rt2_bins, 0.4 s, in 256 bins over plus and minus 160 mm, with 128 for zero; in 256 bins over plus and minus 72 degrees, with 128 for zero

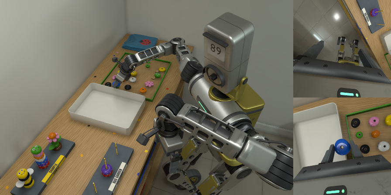R 361 -541 117, 39 -31 -87, -61 -79 0, 48. L 358 186 400, 0 0 -100, 0 -100 0, 110. Base. Camera 563 589 1069, -24 -69 -69, -95 33 1

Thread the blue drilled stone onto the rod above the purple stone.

0 171 192 138 128 128 154 162 128 128 128 128 128 128 0 128 128 128
